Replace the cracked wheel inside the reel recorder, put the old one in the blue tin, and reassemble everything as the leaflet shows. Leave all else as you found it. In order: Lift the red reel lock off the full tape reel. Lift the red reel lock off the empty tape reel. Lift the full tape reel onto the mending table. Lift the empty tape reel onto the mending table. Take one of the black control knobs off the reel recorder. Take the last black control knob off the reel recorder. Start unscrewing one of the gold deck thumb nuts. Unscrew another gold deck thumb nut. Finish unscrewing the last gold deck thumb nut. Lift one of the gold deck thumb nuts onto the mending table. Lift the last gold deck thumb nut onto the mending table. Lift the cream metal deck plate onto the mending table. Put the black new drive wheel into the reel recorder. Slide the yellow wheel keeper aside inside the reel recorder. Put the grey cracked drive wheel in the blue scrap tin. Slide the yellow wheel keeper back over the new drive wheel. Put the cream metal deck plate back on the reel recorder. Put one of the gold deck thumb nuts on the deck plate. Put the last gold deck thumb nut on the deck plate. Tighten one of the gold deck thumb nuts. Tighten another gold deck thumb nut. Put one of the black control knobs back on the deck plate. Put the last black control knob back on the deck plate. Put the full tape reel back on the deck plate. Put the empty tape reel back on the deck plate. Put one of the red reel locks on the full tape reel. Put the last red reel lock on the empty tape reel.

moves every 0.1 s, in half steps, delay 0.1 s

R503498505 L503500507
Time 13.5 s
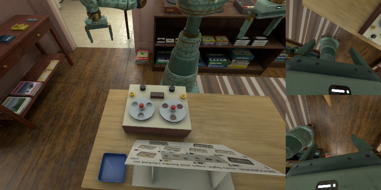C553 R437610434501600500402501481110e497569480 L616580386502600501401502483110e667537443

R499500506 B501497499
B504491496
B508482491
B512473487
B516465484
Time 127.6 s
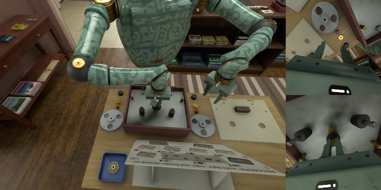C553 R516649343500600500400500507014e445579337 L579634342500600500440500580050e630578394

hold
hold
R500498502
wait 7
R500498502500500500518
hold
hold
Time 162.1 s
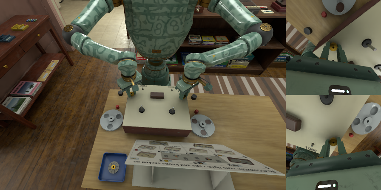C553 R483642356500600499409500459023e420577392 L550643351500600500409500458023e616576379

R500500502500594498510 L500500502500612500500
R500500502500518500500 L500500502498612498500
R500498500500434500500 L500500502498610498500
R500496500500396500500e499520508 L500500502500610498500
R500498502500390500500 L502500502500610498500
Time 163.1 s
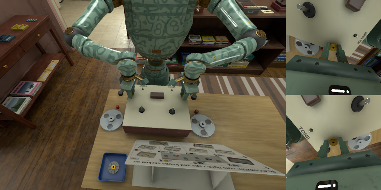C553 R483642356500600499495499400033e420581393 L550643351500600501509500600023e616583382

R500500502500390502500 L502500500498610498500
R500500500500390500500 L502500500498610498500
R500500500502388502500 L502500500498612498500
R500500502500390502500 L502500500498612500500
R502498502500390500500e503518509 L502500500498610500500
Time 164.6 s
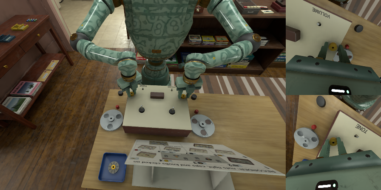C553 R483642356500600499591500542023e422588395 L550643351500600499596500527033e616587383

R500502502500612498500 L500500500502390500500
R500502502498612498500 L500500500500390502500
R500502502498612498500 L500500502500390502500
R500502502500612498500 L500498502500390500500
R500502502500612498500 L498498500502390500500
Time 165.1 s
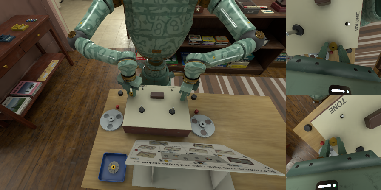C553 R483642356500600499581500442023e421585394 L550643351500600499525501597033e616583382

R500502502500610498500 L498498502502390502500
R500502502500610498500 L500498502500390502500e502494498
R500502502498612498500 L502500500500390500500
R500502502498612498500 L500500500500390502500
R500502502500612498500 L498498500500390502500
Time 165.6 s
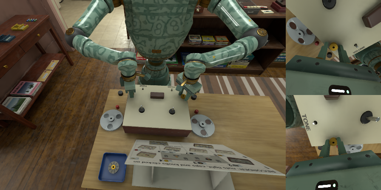C553 R483642356500600499490499400023e420581393 L550643351500600499429501570033e616580381

R500502502500610498500e500494498 L500498502502390502500
R500502500500610498500 L500498502502390502500
R500502500498610498500 L500498500500390500500
R500502500498612498500 L500500500500404500484
R500502502500612498500 L500500500500482500500
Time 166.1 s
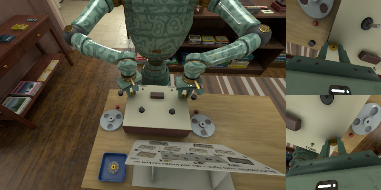C553 R483642356500600499409500459023e420577392 L550643351500600499403500477028e616576379

R500502502500596498510 L500502502500566500500
R500500500500518500500 L500502500500604500500
R500498500500434500500 L500502500500612498500
R500498502500396500500 L500502500500612498500
R500498500500390500500 L500502500500612498500
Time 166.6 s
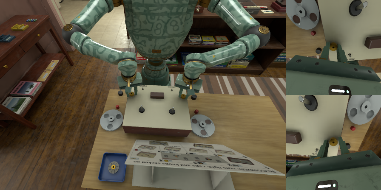C553 R483642356500600499411500454033e420577392 L550643351500600500418500558023e616579380

R500500500500390502500 L502502500498612498500e499520508
R500498500500388502500 L502502500498612498500
R500498500502388502500e501520506 L502502500498612498500
R500500500502390502500 L500502500498610498500
R500500500500390500500 L500502500498610498500
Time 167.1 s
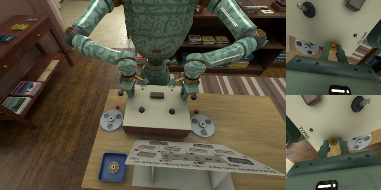C553 R483642356500600500496500400033e421582393 L550643351500600500509500600023e616583382

R502498500500390500500 L502502500498612498500
R500500502500390502500 L502502500498612498500
R500500502500390502500 L502502500498610500500
R500500500500390500500 L502502500498610500500
R500500500500398500500 L502502500498604498500
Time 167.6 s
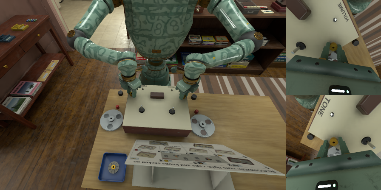C553 R483642356500600500584500446033e421585394 L550643351500600500591500542023e615586383

R502500500500436500500 L502502500498566498500
R502498500
hold
L502502500500500500500
hold
hold
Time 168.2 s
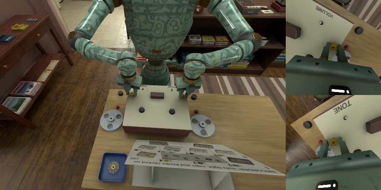C553 R483642356500600500596500472033e421586395 L550643351500600500599500514023e615586383

R500500500500454502500 L502502500500546500500
R500500500500406502500 L502502500500592500500
R502500502500390500500 L502502500498608498500
R500500502500390500500e505520509 L502502500498596498510e497518508
R500498500500390502500 L502500500500518500500
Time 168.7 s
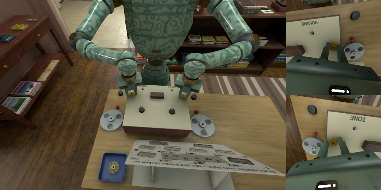C553 R483642356500600499589500546033e422589396 L550644351500600500584500446033e615589384

R500500500500404502484 L502498500500436500500
R500500502500482500500 L500498500500398500500
R500500502500566500500 L500498502500390502500
R500500502500604500500 L500498502500388502500
R500500502500612498500 L500498502500388500500
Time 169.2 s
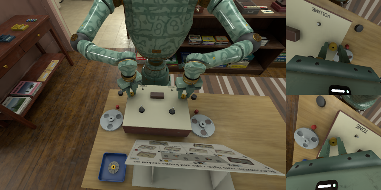C553 R483642356500600499586501551023e422589396 L550643351500600499599500517033e615587383

R500500502500612498500 L500500500502390500500
R500500502498610498500 L498500500500390502500
R500500502498610498500e498494498 L500498502500390502500e500494498
R500500502500610498500 L500498502500390502500
R500500502500610498500 L500498502502390500500
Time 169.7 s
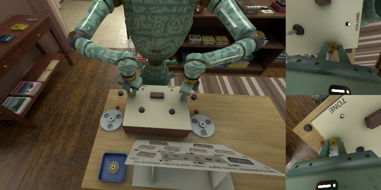C553 R483643356500600500581500442023e421585394 L550643351500600499524501597033e616583382

R500500502500610498500 L500498500502390500500
R500500502498612498500 L500500502500390502500
R500500502498612500500 L500500502500390502500
R500500502500610500500 L500498502500390502500
R500500500500610498500 L500498500502390500500
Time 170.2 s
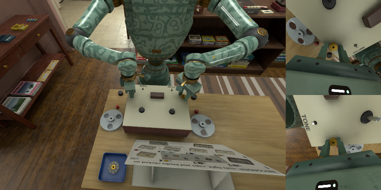C553 R483643356500600500490500401023e421581393 L550643351500600499428501570033e616579381

R500500500498610498500 L500498500502390502500
R500500500498610498500 L498498500500390502500
R500500500500610500500e498494498 L500500502500390500500e500494498
R500500500500610500500 L500500502500406500484
R500500500498610498500 L500500500500482500500
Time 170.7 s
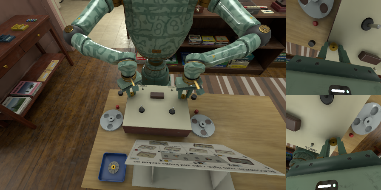C553 R483643356500600500409500459023e420578392 L550644351500600500403500477024e616577380

R500500500498596498510 L500500500500566500500
R500500500500518500500 L500500500500604500500
R500498500500434500500 L500500500500610500500
R500498502500396500500 L500500500500610498500
R500498502500390500500 L500500500498610498500
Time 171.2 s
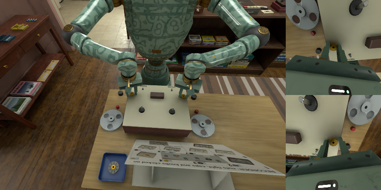C553 R483643356500600500411500454033e420578392 L550644351500600500418500558023e616579381

R500498500500390502500 L500500500498610498500
R500500500500390502500 L500500500498612498500
R502500500500390500500 L500500500498612498500
R500500502500388502500 L500500500498610498500
R500498502500388502500 L500500500498610498500
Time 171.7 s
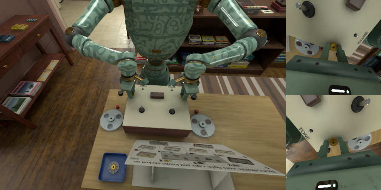C553 R483643356500600499496499400033e420581393 L550644351500600500510500600023e616582382

R500500502502390502500e503520507 L500500500498610500500
R500500500500390500500 L500500500498610500500
R500500500500390500500 L500500502498610500500
R500498500500390502500 L500500502498610498500e497518508
R500498502500390502500 L500500502498610498500
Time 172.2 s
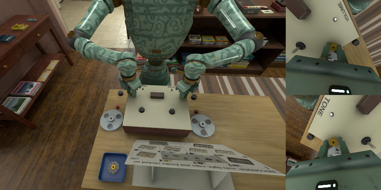C553 R483643356500600500584500446033e421586395 L550644351500600500591500542023e615586383

R500498502500390502500 L502500502498610500500
R500500502500390500500 L502500502500596500510
R502500500500390500500 L502498502500518500500
R502498500500390502500 L502498502500436500500
R500500502500390502500 L500498500500398500500
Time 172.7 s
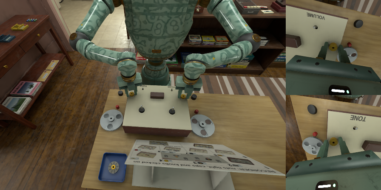C553 R483642356500600499589500546033e422589396 L550644351500600500600500506033e615587383

R500500502500406500484e505518507 L500498500500390500500
R500500500500482500500 L500498500500388502500
R500500500500566500500 L500498502500388502500
R500500500500604500500 L500500502500390500500
R500502500500610500500 L500500500502390502500e502494498
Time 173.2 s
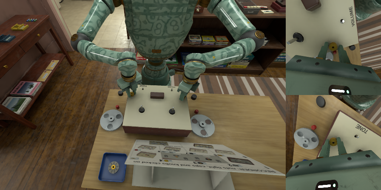C553 R483643356500600500591500541023e422589396 L550643351500600499544500590033e616583382

R500502500498612498500 L500500500502390502500
R500502500498612498500 L500500500500390500500
R500502500498610498500 L498498500500390500500
R500502500500610498500 L500498502500390502500
R500502500500610498500 L500498502500390502500
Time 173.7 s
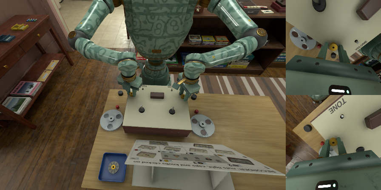C553 R483643356500600500581500442023e421585394 L550644351500600499444501583033e616580381

R500502500498610500500 L500500500502390502500
R500502500498610500500e498494500 L500500500502390502500
R500500500498610498500 L500498500500390500500
R500500500498610498500 L500498500500390500500
R500500502498610498500 L500498500500390502500e500494498
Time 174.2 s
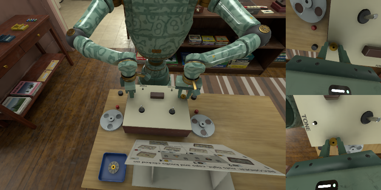C553 R483643356500600500490500400023e421582393 L550644351501600500400501493033e616576379

R500500502498610498500 L500500502500390502500
R500500502498610500500 L500500502500406502484
R500500502500612500500 L498498502500482500500
R500500502500612498500 L500500502500566500500
R500500502498610498500 L500500502500604500500
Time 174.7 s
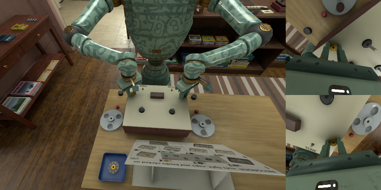C553 R483643356500600500409500459023e420578392 L550644351500600500409500458024e616576379

R500500502498602498500 L500500500500604498500
R500500502500566500500 L500500500500566498500
R500500500500526500504 L500500500500526500500
hold
hold
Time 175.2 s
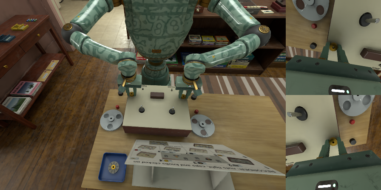C553 R483643356500600499400500506024e420576391 L550644351500600500400500507025e616577380

R500500500500502500500
hold
hold
L500498502500544500500
L500498502500582500500
L500498500500562500500
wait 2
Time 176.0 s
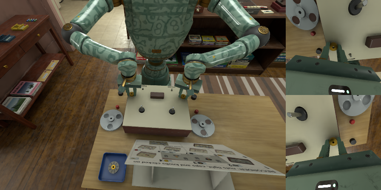C553 R483643356500600500400500506024e420576391 L550644351500600500410500544024e616578380

hold
R500500500500502500516 L500498500498502500517
hold
R500500500500500500500
hold
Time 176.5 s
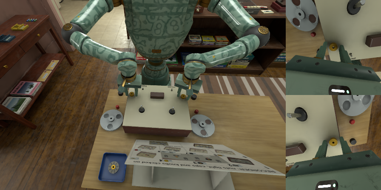C553 R483643356500600500400500507040e420576391 L550644351500600499411500545040e616578380

R500488502 L502490502
R500470502 L502472502
R492464511500500500507 L511466508500496500508
R476472524 L527472521500490500500
R459486542 L549486536500484500500
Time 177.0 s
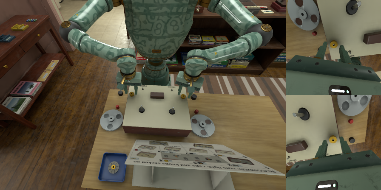C553 R481637357500600499400500507047e417572393 L552638352500600499410500543049e620574381

R442502557 L567502548502478500500
R434522566 L574522553502474500500
R437542564 L572542553500474500500
R449562552 L560562542500474498500
R462578536 L544576530502474498500
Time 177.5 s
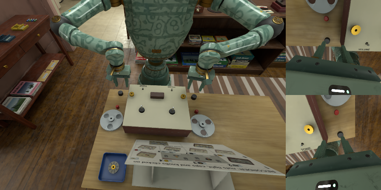C553 R466643372500600499400500507047e402575407 L570644365500600499403500522048e636576395

R476576522 L528576517502478500500
R488560510 L513562508500484500500
R495538503 L505538505498490500500
R500516502 L502514502
L500502500
